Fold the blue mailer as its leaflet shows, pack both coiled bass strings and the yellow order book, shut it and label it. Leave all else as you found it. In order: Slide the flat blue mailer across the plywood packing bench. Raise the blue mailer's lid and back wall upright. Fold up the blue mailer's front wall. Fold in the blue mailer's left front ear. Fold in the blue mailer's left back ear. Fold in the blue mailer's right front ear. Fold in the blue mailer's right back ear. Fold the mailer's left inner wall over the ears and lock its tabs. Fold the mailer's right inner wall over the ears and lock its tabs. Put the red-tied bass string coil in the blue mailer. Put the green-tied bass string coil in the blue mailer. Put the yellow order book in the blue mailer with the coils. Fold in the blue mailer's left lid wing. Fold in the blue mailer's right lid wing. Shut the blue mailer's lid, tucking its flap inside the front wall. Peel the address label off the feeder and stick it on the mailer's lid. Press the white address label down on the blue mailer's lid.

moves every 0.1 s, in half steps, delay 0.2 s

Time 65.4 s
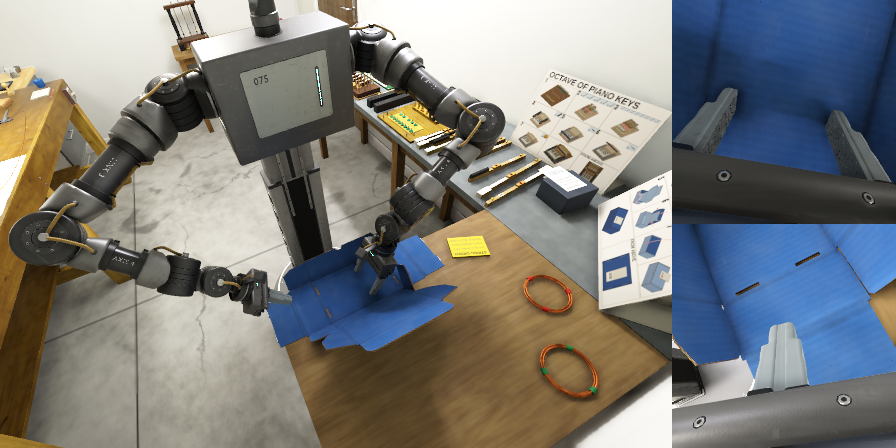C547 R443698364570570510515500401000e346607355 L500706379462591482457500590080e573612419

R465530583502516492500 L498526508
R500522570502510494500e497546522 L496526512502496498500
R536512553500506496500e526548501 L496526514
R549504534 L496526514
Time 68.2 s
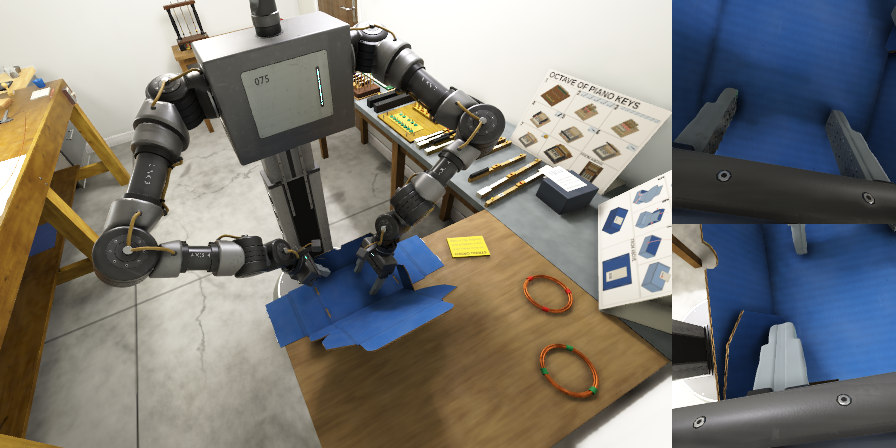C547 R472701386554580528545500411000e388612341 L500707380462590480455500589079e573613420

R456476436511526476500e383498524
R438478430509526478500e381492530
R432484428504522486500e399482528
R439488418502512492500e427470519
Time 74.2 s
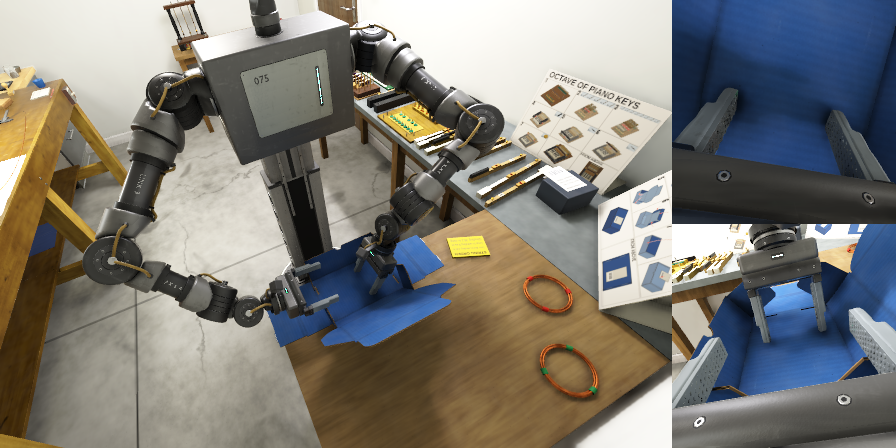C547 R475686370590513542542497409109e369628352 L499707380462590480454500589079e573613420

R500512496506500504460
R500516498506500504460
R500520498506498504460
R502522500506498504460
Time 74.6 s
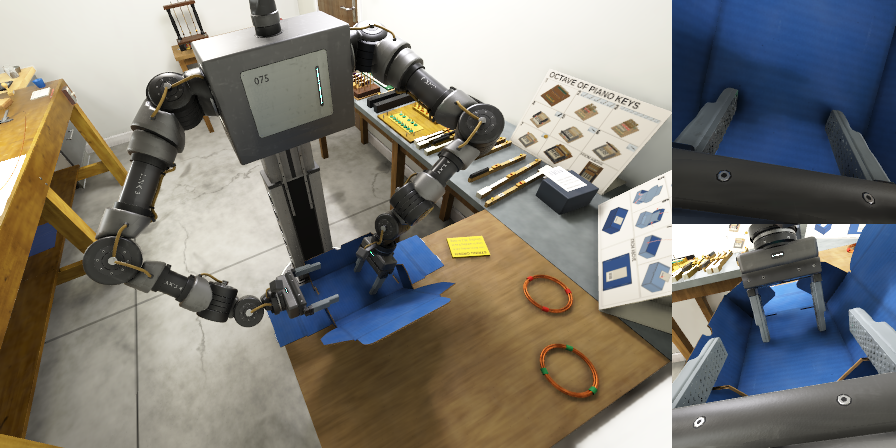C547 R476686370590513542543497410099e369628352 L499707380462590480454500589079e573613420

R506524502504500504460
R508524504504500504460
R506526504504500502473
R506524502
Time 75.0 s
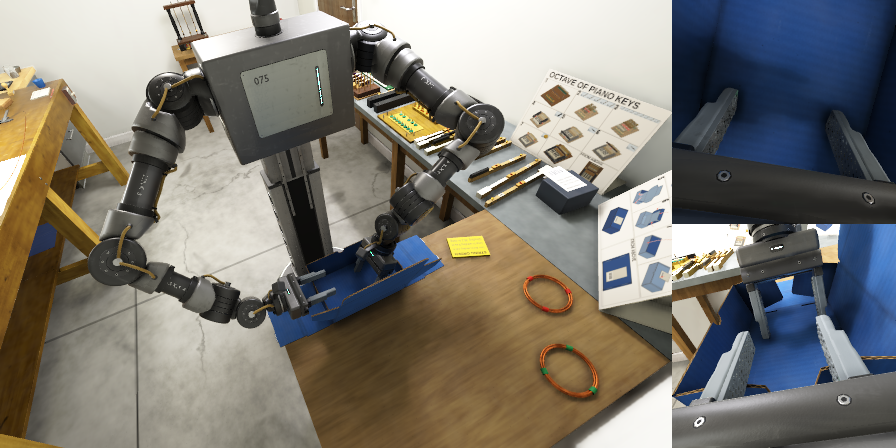C547 R476689371589513543543499410042e371629353 L499707380462590480454500589079e573613420

R506520502
hold
hold
R498518498
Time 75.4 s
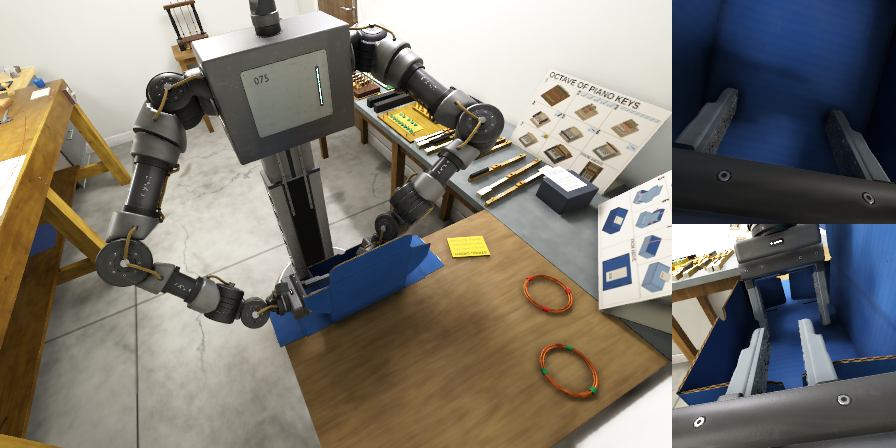C547 R478690372589512543543499410027e372631353 L499707380462590480454500589079e573613420

hold
L498522510502500498465
L498510510
L500490508502502498500
L502452502
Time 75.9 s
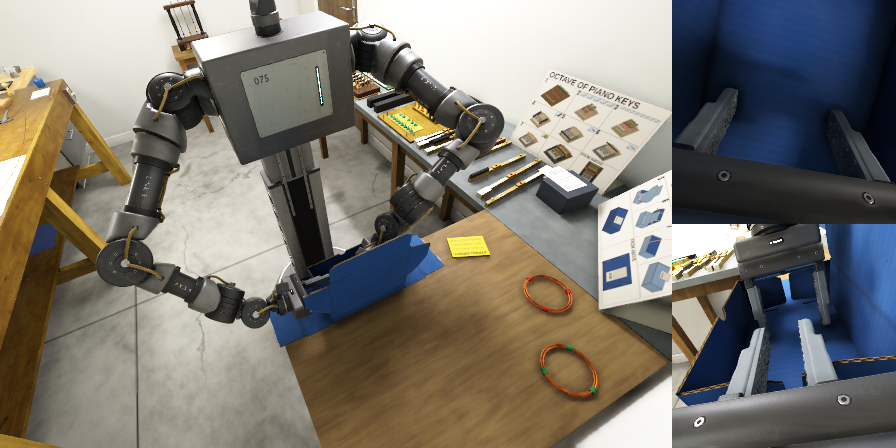C547 R478690372589512543543499410027e372631353 L499706381462590480454500589079e573613420

L502410492500502500500
L506394494500502502500
L510400498502496506500
L526434513505476518500
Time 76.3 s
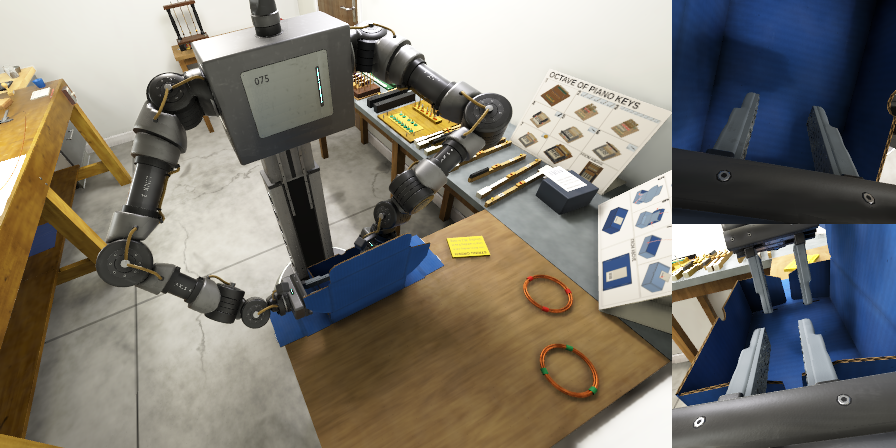C547 R478690372589512543543499410027e372631353 L500691381462590481455500590044e577603419

L539472525507458528500
L549498534509448534500e574532603
L551508534509446534500
L551512532509446534500
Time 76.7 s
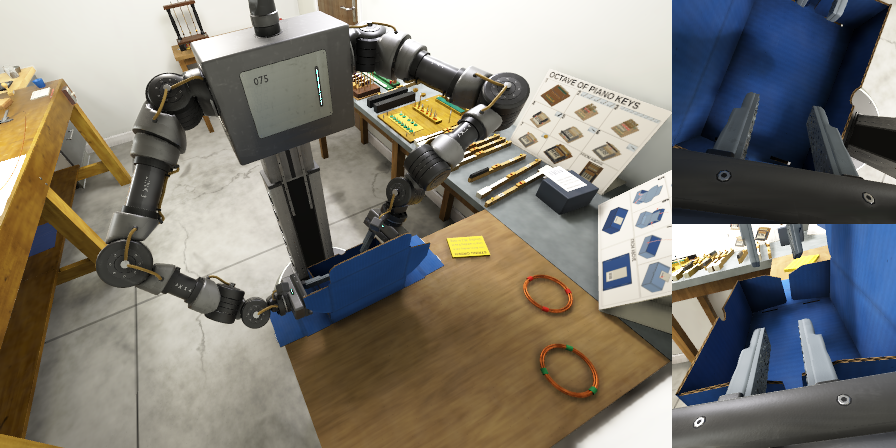C547 R478690372589513543543499410027e372631353 L506682386453584473436488575044e589602433

L549512532507446534500
L549512532507446534500
L551512532507446534500
L553510532507446534500
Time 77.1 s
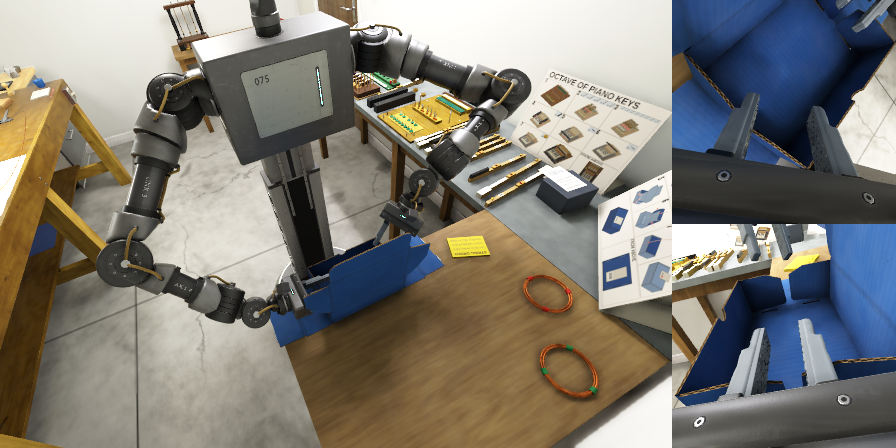C547 R478690372589512543543499410027e372631353 L517684393447574458417466545044e600610458

L553510532507446534500
L555512532507444536500
L555514532507446536500e503508590
L557514536507446534500
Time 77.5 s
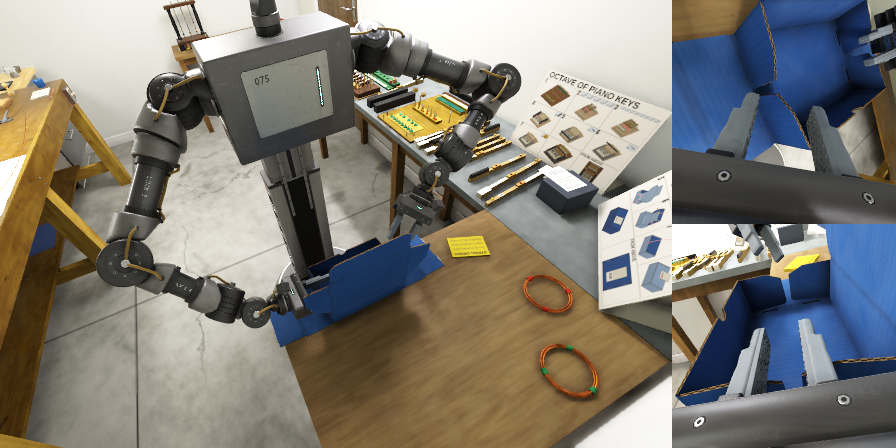C547 R478690372589512543543499410027e372631353 L528686400450563441418443509044e603614481

L557516542507448534500
L552526560505456536500
L547536576499466534500
L535544585495480530500
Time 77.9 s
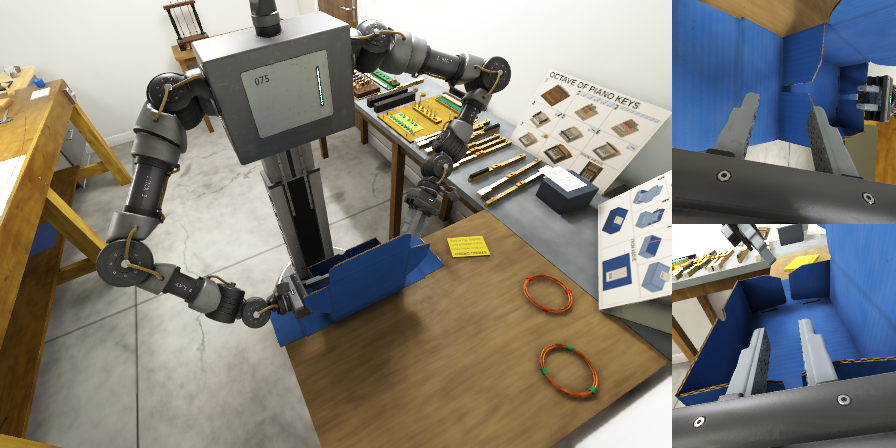C547 R478690372589512543543499410027e372631353 L539689410459554427437425480044e602615498

L523548585493492524500
L514560563493498516500
L507570536496500508500
L502576510498500504500
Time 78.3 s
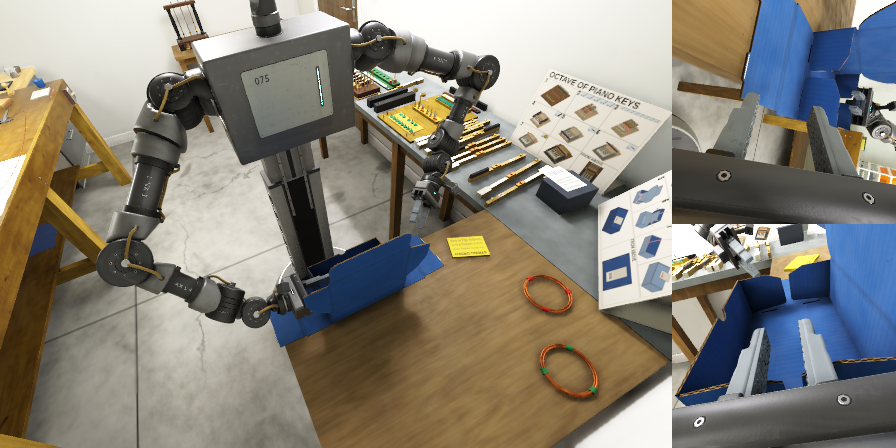C547 R478690372589513543543499410027e372631353 L545700427457544421453414478044e599617509

L502576496e479554471
L500564492
L500546492
L500526496
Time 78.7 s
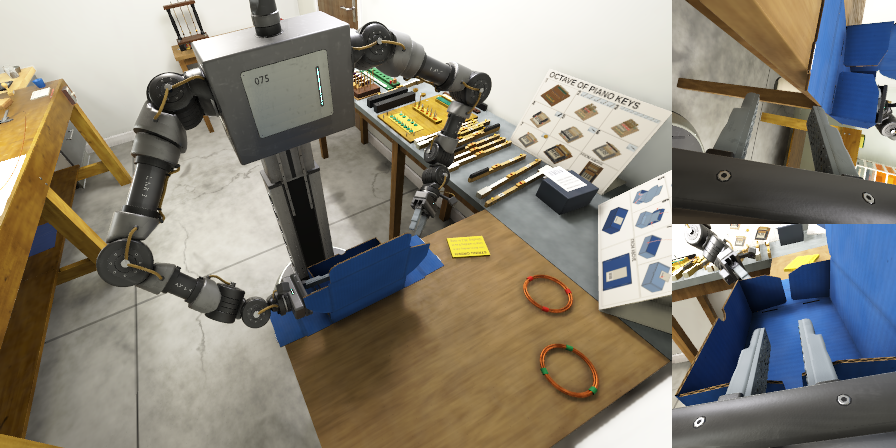C547 R478690372589513543543499410027e372631353 L545714428456542421455413479044e595628504

hold
hold
hold
L503500484
L505498470
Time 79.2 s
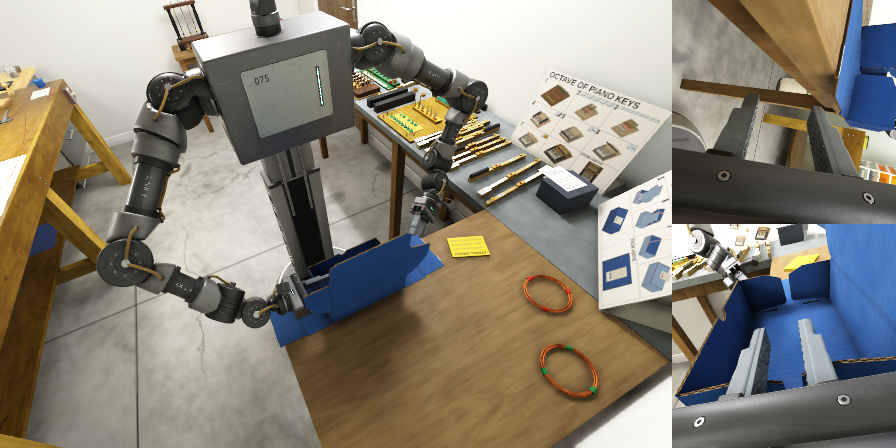C547 R478690372589512543543499410027e372631353 L545717428456542421455413479044e594630503

L505486464500502500500
L505468468502504500500
L499440476504506500500
L489418484506510502500
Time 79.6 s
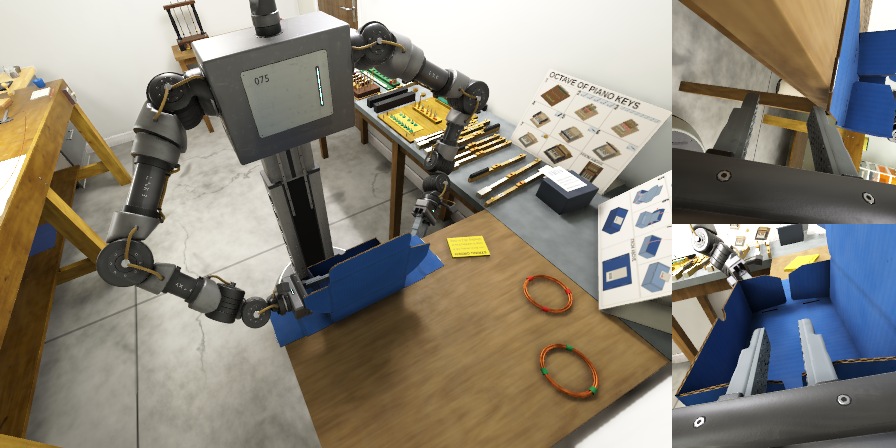C547 R478690372589512543543499410027e372631353 L546715423456542421455413479044e595629501

L475408481510516502500
L461410477514522500500
L447420470516524499500
L443434468518522497500
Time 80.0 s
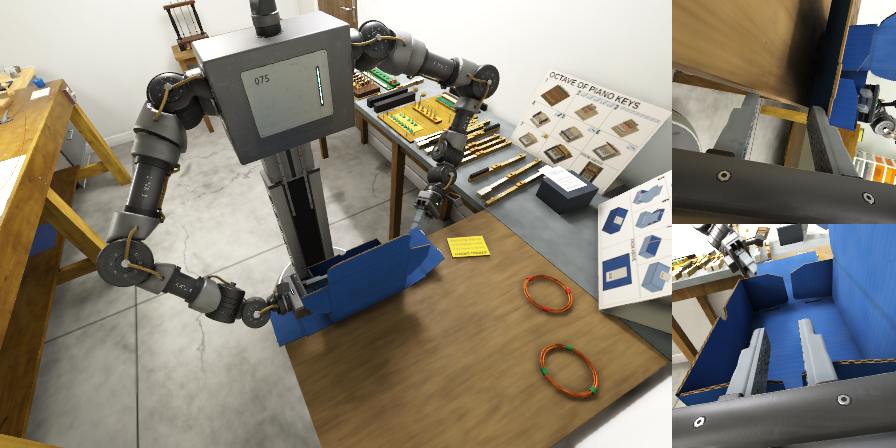C547 R478690372589512543543499410027e372631353 L543699419449546427454414478044e601616502

L461460475514516496500
L491490482508508496500e507488472
L533528481498496498500
L565552470490486498500
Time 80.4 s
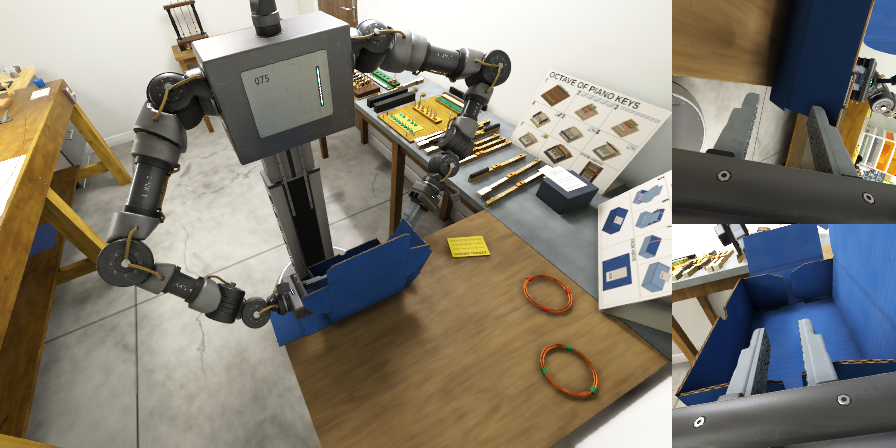C547 R478690372589512543543499410027e372631353 L534688415441554440448418476044e604611496

L574554449488480498500
L567538420486478496500
L551514402486478494500
L532492397488478492500
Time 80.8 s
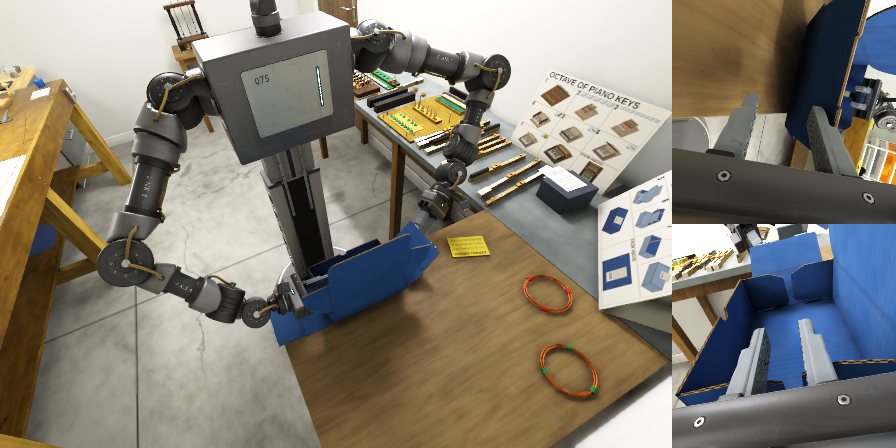C547 R478690372589513543543499410027e372631353 L546696407449551431449417476044e602616493

L493464422494486492500
R492514500500500502500 L456444448502494488500e505488464
L431442464507498482500e506482454
L421452463511500478500e500492440
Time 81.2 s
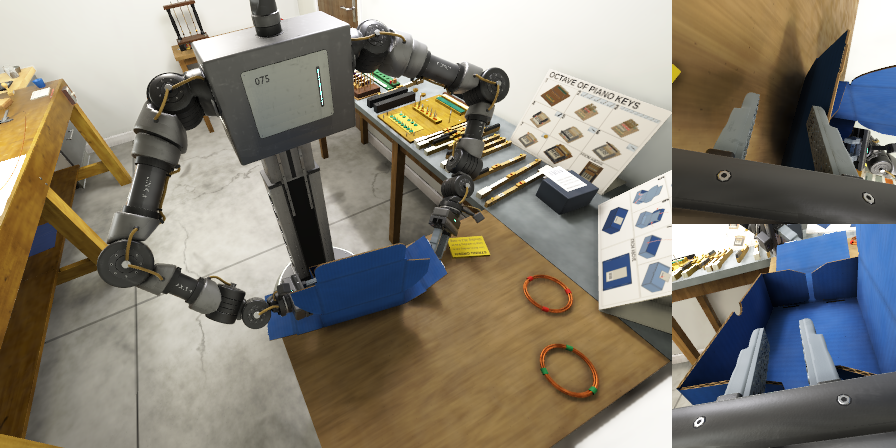C547 R478691371589513543543500410028e372631353 L550693390460549423448418476044e602618486

L421470465511500478500e491504428
L427484465511500478500e485510421
L439500472513500474500
L449510476517500467500
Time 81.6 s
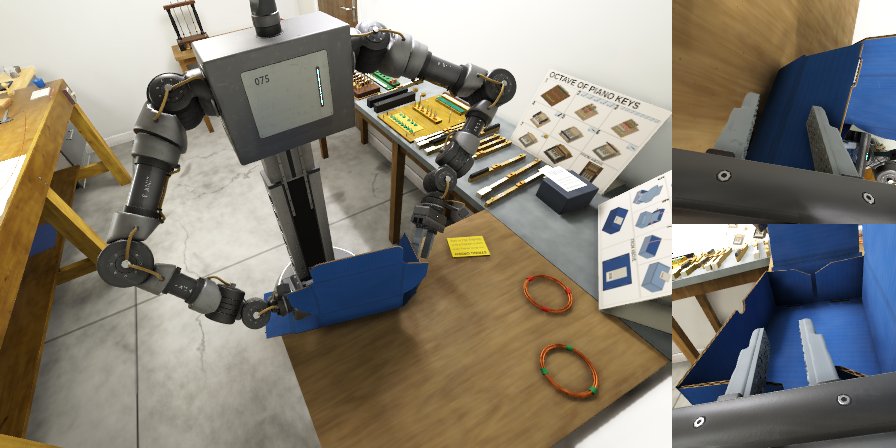C547 R478691371589513543543500410028e372631353 L535684383468559426437429470044e600618472

L457524480522500457500
L465536483524502451500
L476544487524500449500
L488550492524500451500e403486347
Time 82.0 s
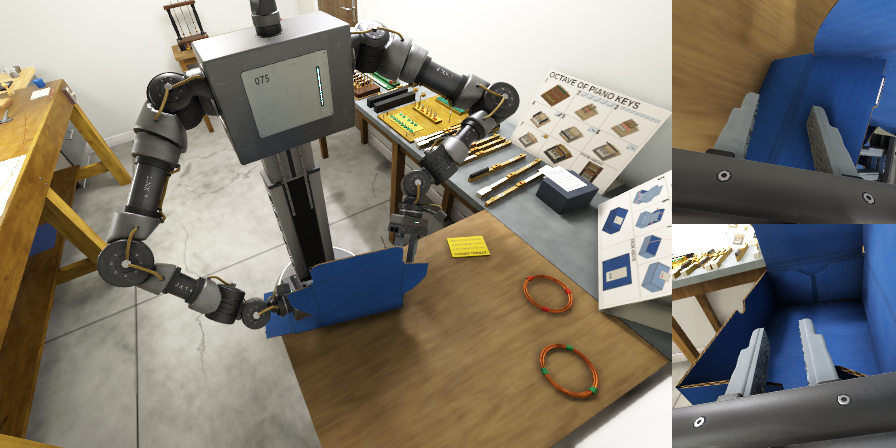C547 R478691371589513543543500410028e372631353 L525687378485574434421451463044e592618448

L498550494524500453500
L502550496522498457500
L510544500517498465500e407504419
L516538507513498476500e440494450
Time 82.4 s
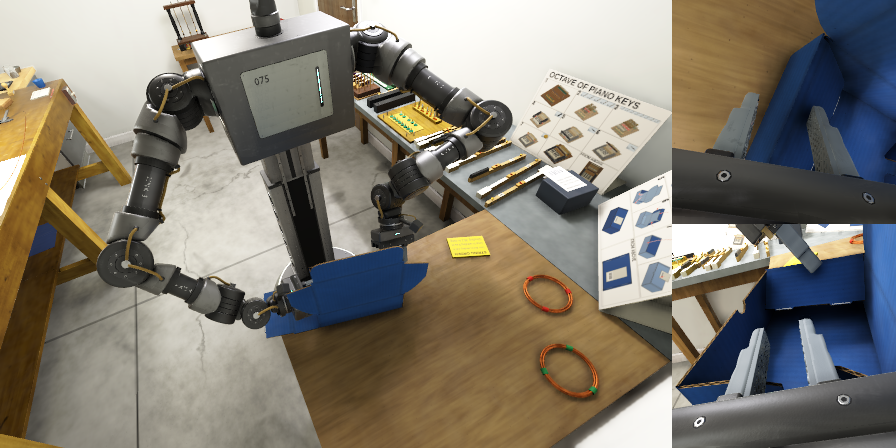C547 R478691371589513543543500410028e372632353 L521695377510583446410484459044e573617421

L522528509e477490479
L528526511504498494500
R498512500 L528522509
hold
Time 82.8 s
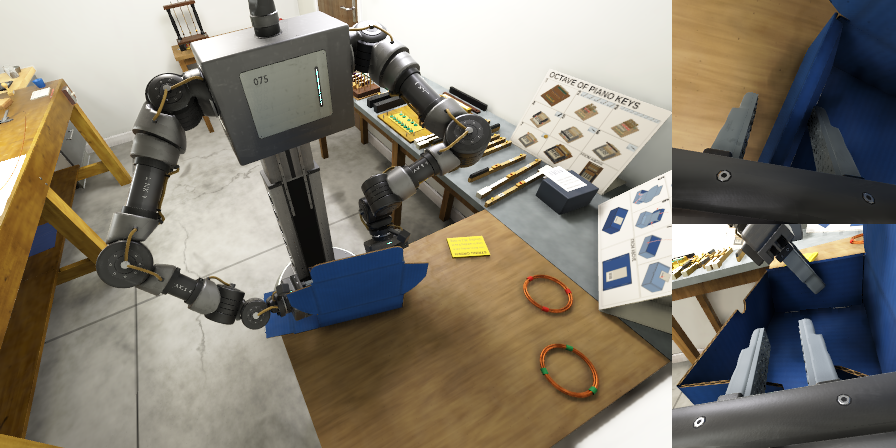C547 R478691371589513543543500410027e372632353 L522700377521584450409498458046e566616415

L516514505
hold
R494512498502502502507 L512512502504498496460
R496510498506502504500 L512510498504504498460
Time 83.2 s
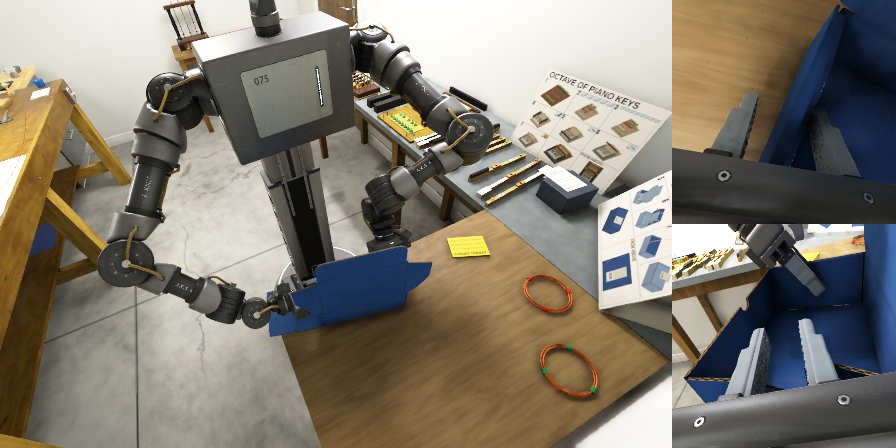C547 R478691372589513543544500410028e373632353 L524701378521584450409498459046e567616416

R496510498510500504500 L510508492504510498460
R494514498 L508506486504520498469
L505504478504524496500
L501504474506522494500
